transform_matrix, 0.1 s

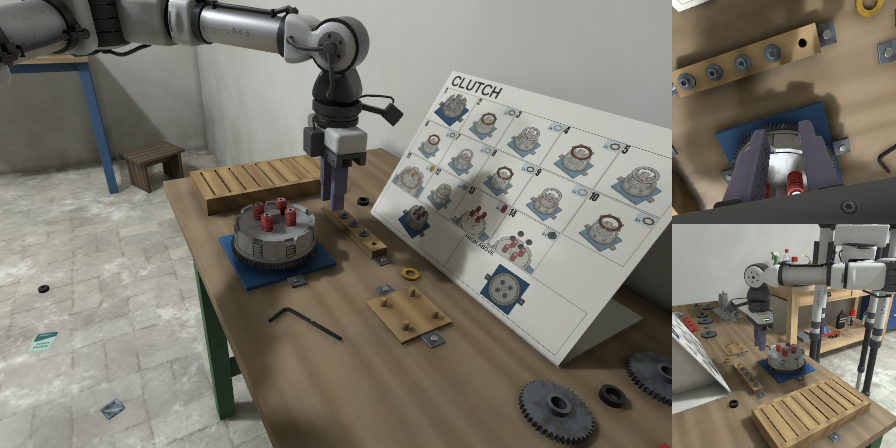R 623 -286 99, -1 0 -100, -73 -68 0, 26. Base. Camera 71 -459 392, 83 25 -51, 31 -95 5
matrix: 0.681 -0.732 -0.005 0.623 -0.732 -0.681 0.000 -0.286 -0.004 0.004 -1.000 0.099; gripper: 0.026
base: 0.000 0.000 0.000

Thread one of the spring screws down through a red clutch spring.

matrix: 0.792 -0.611 0.000 0.633 -0.611 -0.792 -0.001 -0.298 0.000 0.000 -1.000 0.090
